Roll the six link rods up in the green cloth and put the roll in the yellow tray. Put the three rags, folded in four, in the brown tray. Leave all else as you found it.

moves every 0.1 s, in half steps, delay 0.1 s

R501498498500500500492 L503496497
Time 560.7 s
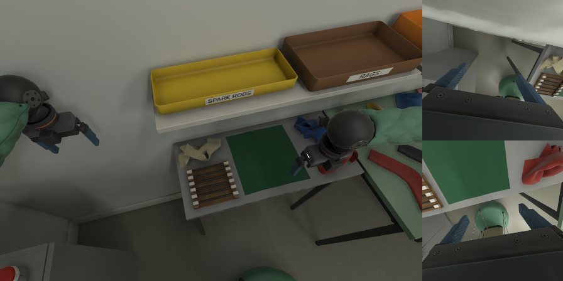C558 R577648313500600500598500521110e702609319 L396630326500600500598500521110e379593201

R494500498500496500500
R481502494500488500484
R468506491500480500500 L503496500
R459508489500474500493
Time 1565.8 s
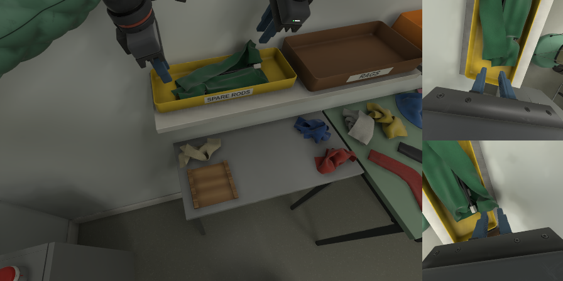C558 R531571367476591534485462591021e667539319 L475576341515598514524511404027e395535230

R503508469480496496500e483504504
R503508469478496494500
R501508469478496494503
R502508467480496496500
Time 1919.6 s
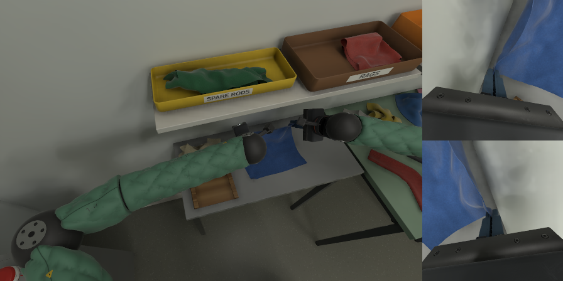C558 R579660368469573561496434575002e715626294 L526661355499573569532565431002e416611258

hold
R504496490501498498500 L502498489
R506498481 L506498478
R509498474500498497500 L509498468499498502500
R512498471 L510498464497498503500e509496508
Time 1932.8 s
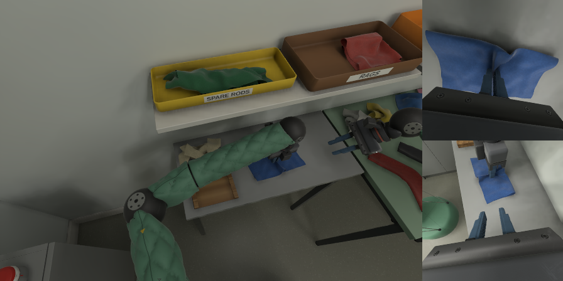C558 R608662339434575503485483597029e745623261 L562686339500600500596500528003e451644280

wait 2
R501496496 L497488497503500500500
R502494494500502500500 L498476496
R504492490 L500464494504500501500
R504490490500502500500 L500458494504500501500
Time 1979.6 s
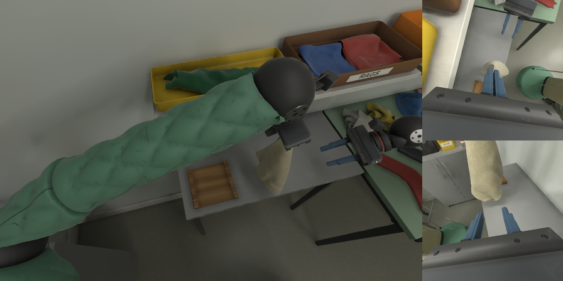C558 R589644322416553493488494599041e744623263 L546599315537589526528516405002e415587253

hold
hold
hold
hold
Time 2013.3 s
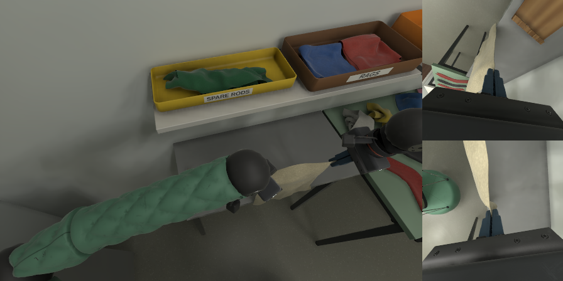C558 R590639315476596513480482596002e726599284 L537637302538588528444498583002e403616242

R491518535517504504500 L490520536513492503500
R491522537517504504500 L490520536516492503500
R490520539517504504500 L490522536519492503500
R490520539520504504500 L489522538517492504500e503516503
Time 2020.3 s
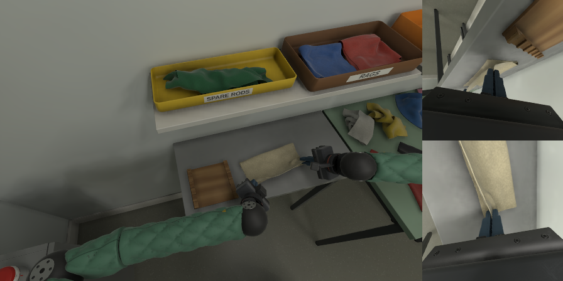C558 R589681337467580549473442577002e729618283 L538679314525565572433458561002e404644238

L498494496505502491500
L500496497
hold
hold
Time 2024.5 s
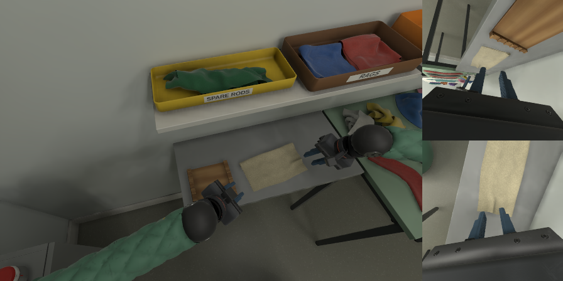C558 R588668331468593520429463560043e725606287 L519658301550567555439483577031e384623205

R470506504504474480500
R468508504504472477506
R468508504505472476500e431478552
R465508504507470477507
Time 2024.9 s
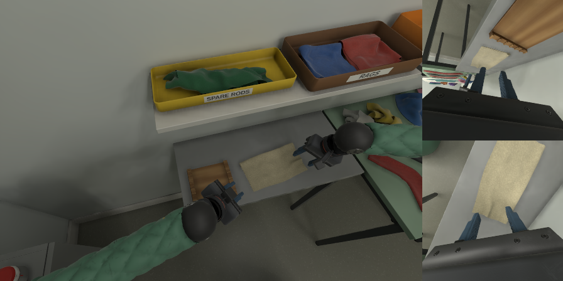C558 R581670333479596518414473544056e713602296 L519658301550567555439483577031e384624205

R465508504506470478500
R466508505504470480507
R471508506504470483500
R474510506505470485506
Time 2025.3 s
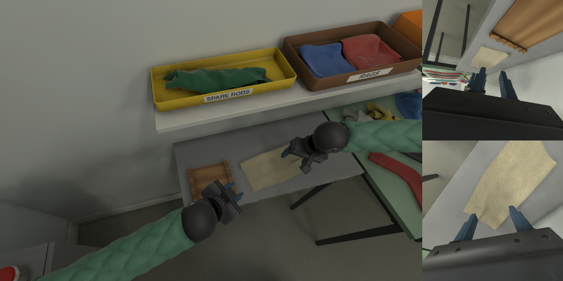C558 R575672334489598518405485526070e704599302 L519658301550567555439483577031e384624205

R475510505502470489500
R475510505501470490506
R476512506498468490500
R476514506497466492506e458502521
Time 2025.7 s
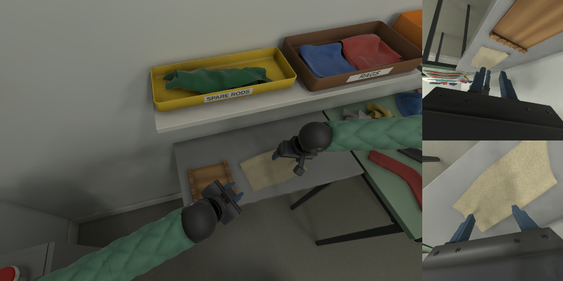C558 R568675335495598517400494501082e693599308 L519658300550567555439483577031e384624205

R476516506495464493500
R479516506495466493506
R482518503494470492500
R483514504495474493506
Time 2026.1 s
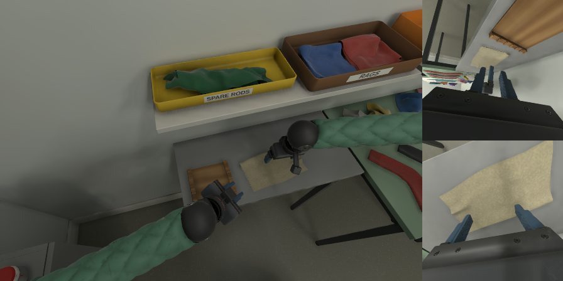C558 R564678337496599513402499479094e688599311 L519658300550567555439483577031e384623205

R488514505495482496500
R490514505497488497500
R496512502497494497500
R497512500
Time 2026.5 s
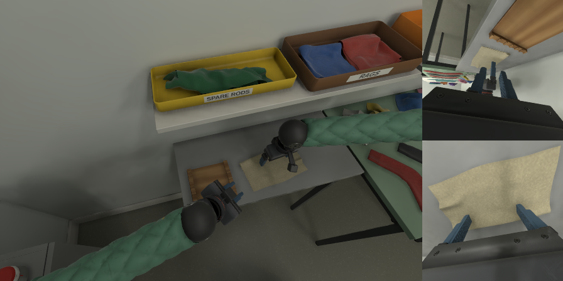C558 R560682338499600509406502465100e683601314 L519658301550567555439483577031e384623205

R499512502
R499512502499500502500
R500508500
R500506500
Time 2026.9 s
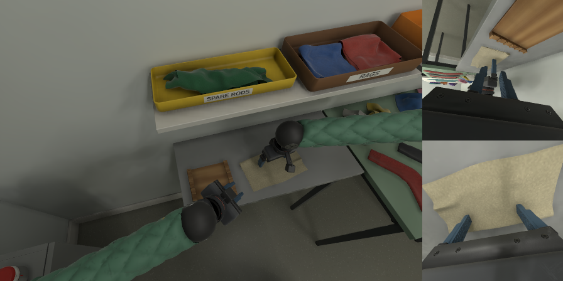C558 R560685339499600508407502464100e682603314 L519658300550567555439483577031e384623205

R500502500500500500500
hold
hold
R503498497
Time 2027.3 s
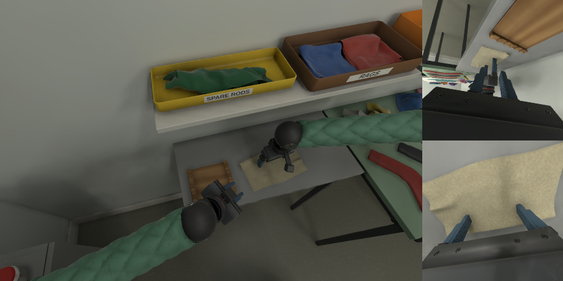C558 R559686339499600507407502464100e682603314 L519658300550567555439483577031e384623205

R501498498
R500498503
R498498506e485500505
R499498507
R499498507
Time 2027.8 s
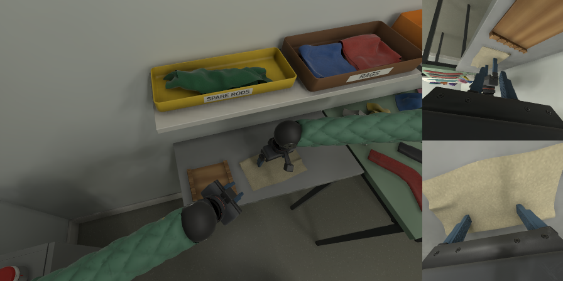C558 R559686340499600507407502464100e681602314 L519658300551567555439483577031e384624205

R499498507
R500498506
R500498503
hold
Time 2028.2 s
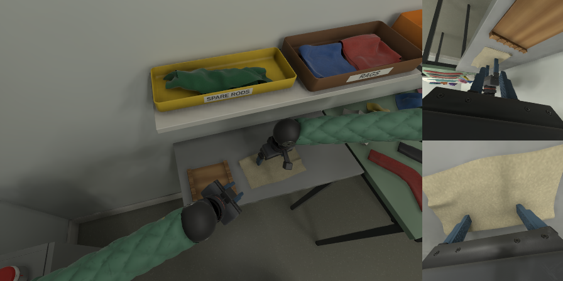C558 R558686341499600507407502464100e680602315 L519658301550567555439483577031e384624205

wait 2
R501498498500500500500
R501500498497500500500
R504500495
R507500492
R507498485500502500500
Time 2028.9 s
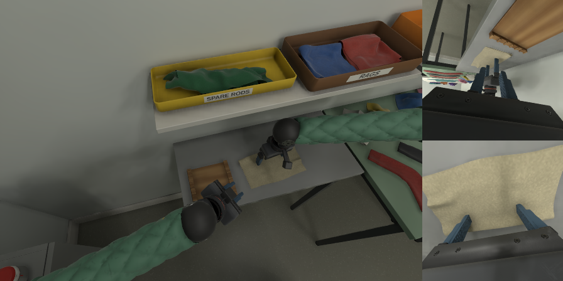C558 R558686341499600506407501464100e681603315 L519658301551567555439483577031e384624205

R509498481498504499500
R511500475498504499500
R512500471499504502500
R513498469499504502500
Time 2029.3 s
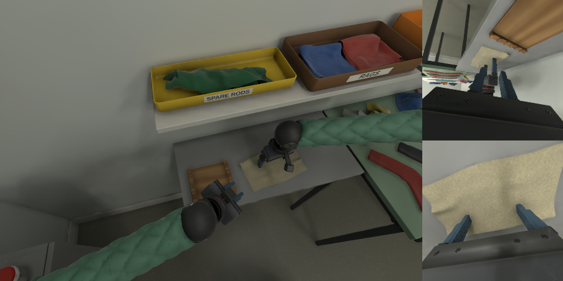C558 R560686337499600505406501467100e683603314 L519658300551567555439483577031e384624205

R513498469498504499500
R513498469498504499500e504496498
R513498469500504500500
R512498471500504500500
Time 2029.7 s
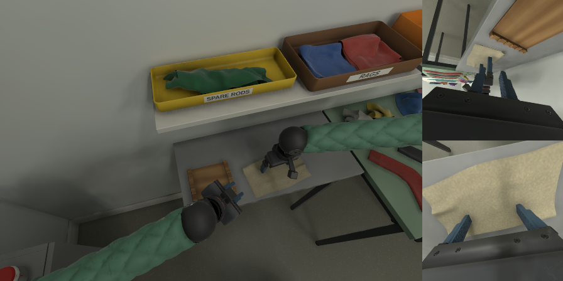C558 R562686331499600504405500469100e685603313 L519658300551567555439483577031e384624205

R509500474498504499500
R508500478
R509498484500502500500
R506498490
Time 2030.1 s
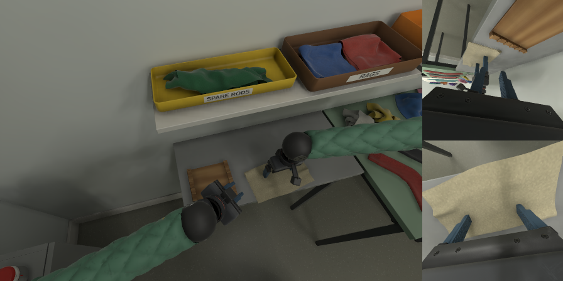C558 R564686326499600504404500472100e687602312 L519658300551567555439483577031e384624205

hold
hold
hold
R501500498499500502500
hold
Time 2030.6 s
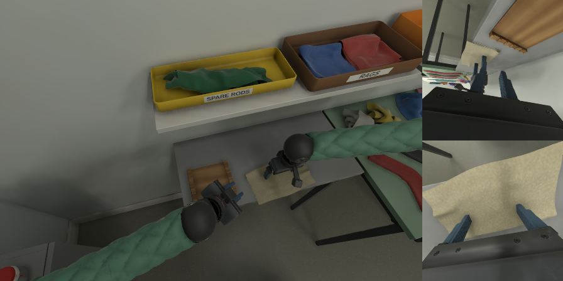C558 R564686325499600504404500472100e687603312 L519658301551567555439483577031e384624205

R503500497499502502500
R504500493500504503500
R505500488500508503500
R506500484499510502500
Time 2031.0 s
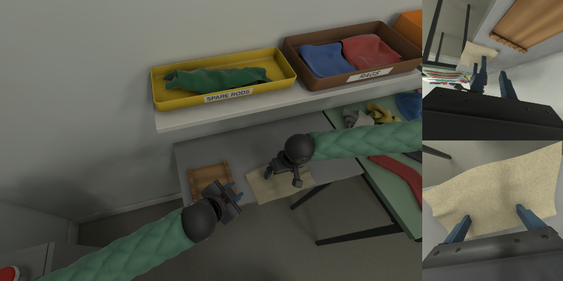C558 R565686324498600504403499475100e688603311 L519658300550567555439483577031e384624205

R504500483499512502500
R504500483499512502500
R503500484502510501500
R503500487502508501500
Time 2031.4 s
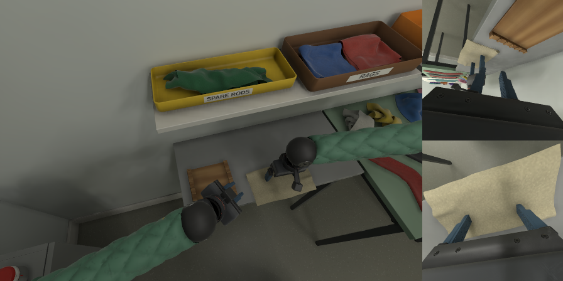C558 R565686321499600503402499482100e689603311 L519658300551567555439483577031e384624205

R502500491
R501500496499502502500
hold
R501500498
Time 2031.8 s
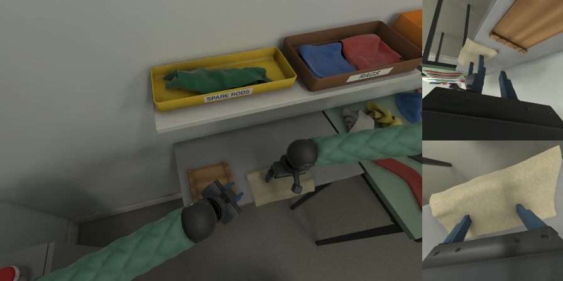C558 R566686320499600504401499485100e689603311 L519658300550567555439483577031e384624205

hold
R501498498
R501488498
R501480498503502503500
R501474498
R501474498502502501495
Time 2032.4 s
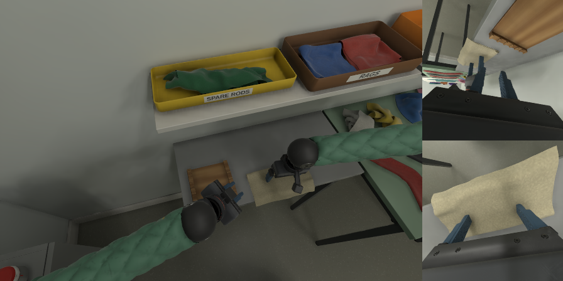C558 R566684320498600505401499485100e690602310 L519658301551567555439483577031e384624205

R503480497502504501500e500490500
R505484497500508503490
R510486495500512506500
R512488495499516507495
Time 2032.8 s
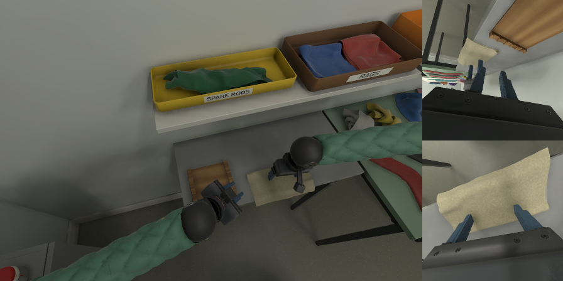C558 R566680320497600505401497489090e692600309 L519658300551567555439483577031e384623205

R517488493499520507500
R518488494498524509495
R521488494498526511500
R522488493500528513495
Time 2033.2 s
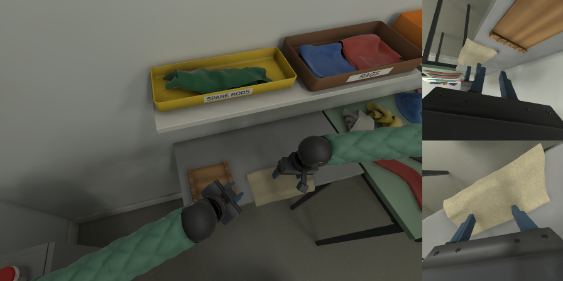C558 R569678319492600505400492505080e699601306 L519658300551567555439483577031e384623205

R523490491500530513500
R525490493497532513495e539506476
R525490493497534513500e544508474
R525490493498536514495e542512473
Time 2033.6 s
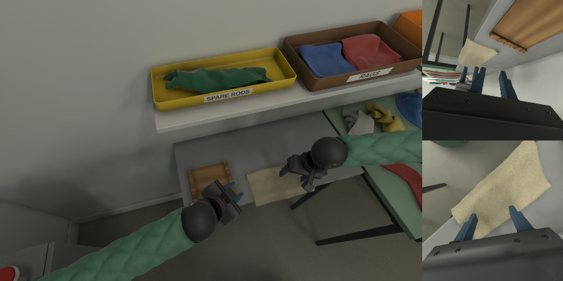C558 R574676317484598506405483526070e708603300 L519658300551567555439483577031e384624205

R525492493498534514500
R525492493498532514495
R526492494497532513500
R525490493497532513495
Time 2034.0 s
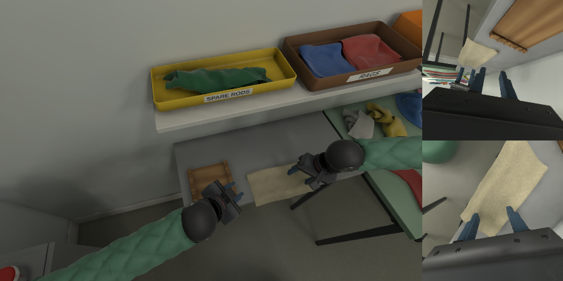C558 R579675316476597510417474549060e717605294 L519658300550567555439483577031e384624205

R521492494498530511500
R521494494498526511495 L501498498
R518494494499522510500
R517494496499520510495
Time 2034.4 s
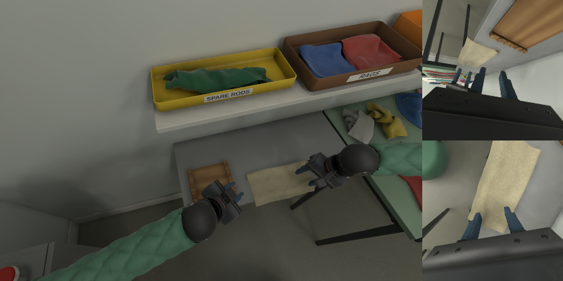C558 R583674315470594514431469565050e724608288 L519658301550567555439483577031e384624205

R513494498499518507500
R508494497499512504500
hold
R501498498500502500500
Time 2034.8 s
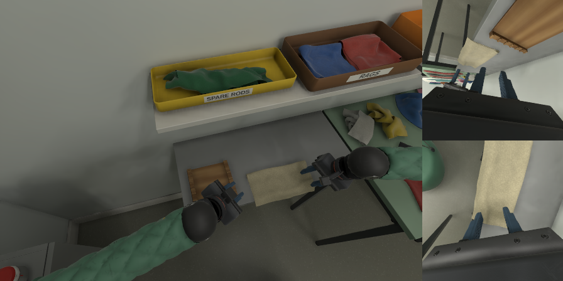C558 R585673315468593517440466572045e727609285 L519658301550567555439483577031e384624205

R501498498
hold
hold
Re496496505
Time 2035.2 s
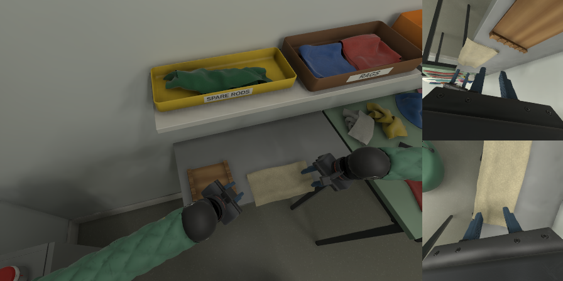C558 R586673315468593517440466573045e727609285 L519658301550567555439483577031e384624205

Re495492506 Le502502504
L500500497
Re495492506 Le505494504
R500502497e495490506 Le505492504
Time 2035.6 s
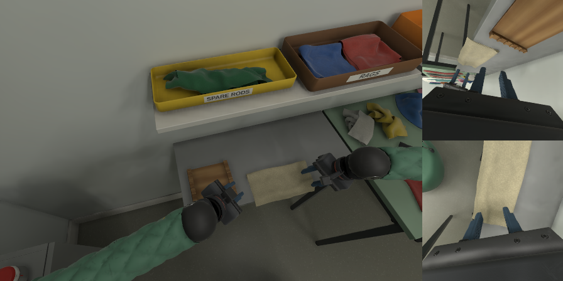C558 R586673315468593517440466573045e727607285 L519658300550567555439483577031e384623205

Re495484506 Le505486504
Re495488506 L501500498e503488505
R501498498e495486506 Le503486505
Re495482506 Le503484503
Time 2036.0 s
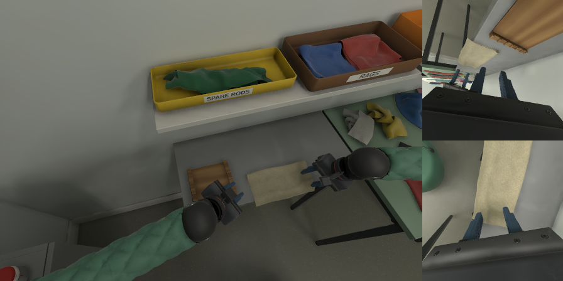C558 R586674315468593517440467573045e726603286 L519658301550567555439483577031e384620204

Re493478508 Le503480503
Re493480508 Le505480504
Re491480508 Le505480504
Re491476508 Le505478504
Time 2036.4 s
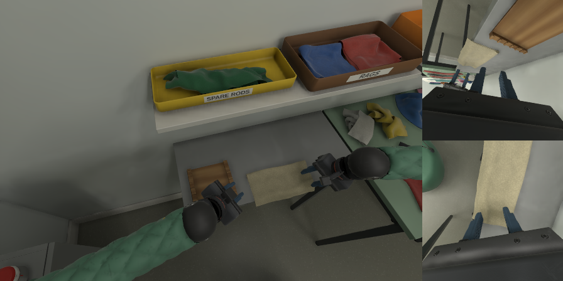C558 R586673315468593517440467573045e725598286 L519658301551567555439483577031e385615204

Re491478508 Le505480504
Re491482508 Le505482504
Re491480508 Le505482504
Re491482508 Le505482504
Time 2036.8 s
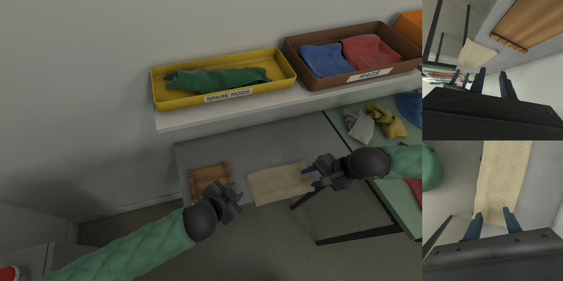C558 R586673315468593517440466573045e725595287 L519658301550567555439483577031e385612204

Re491482508 Le505480504
Re491480508 Le505480504
Re491478508 Le506480505
Re491480508 Le506482505
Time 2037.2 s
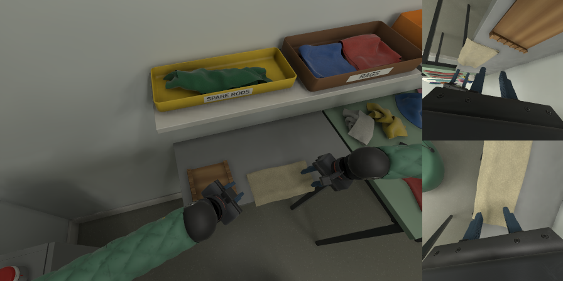C558 R586674315468593517440466573045e724590288 L519658301551567555439483577031e386608203

Re491480508 Le506480505
Re489482506 Le507480504
Re489478506 Le507480504
Re488476508 L501496498e507478504
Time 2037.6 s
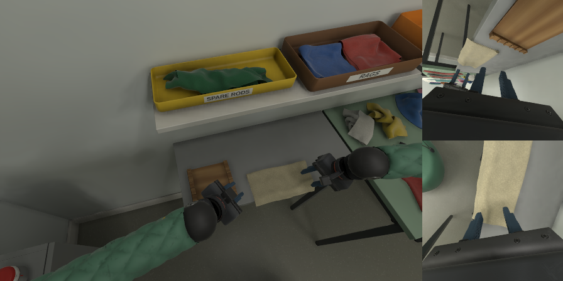C558 R586673315468593517440467573045e722585288 L519658301551567555439483577031e387602203

Re488482508 Le506482505
Re491488508 Le505486507
R500496497e492490506 Le505490507
Re493494505 L500494497
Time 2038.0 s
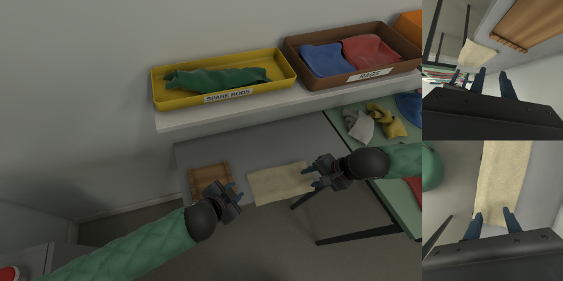C558 R586674315468593517440466573045e721581289 L519658301550567555439483577031e388599203

hold
hold
hold
L501496498
hold
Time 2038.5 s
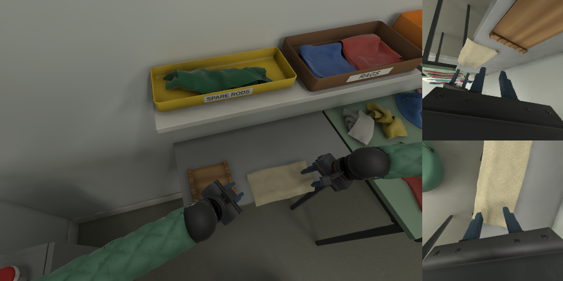C558 R586673315468593517440466573045e721581289 L519658300550567555439483577031e388598203

hold
R505500491506506505500 L508504494502498507503
R510502485512514508500 L515514489505496515505
R517506478518520510500 L523520483509492521500
R518506476521522513500 L524522481509490523507
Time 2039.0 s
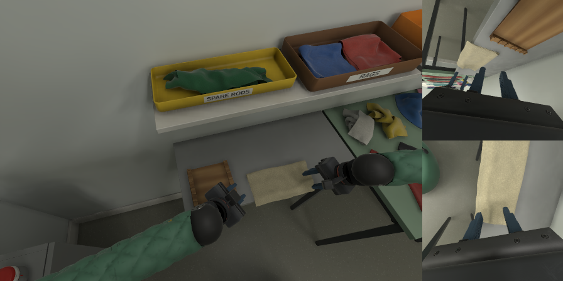C558 R587674313466591524446460574045e723583286 L521660299545569557439477575036e389601204

R521508473522524514500e526534464 L525524480509490526500
R521508473524526515500e526540461 L525526480510490528500
R519508474525526514500 L525528480512490529500
R520510477525526514500 L526530483512490529506
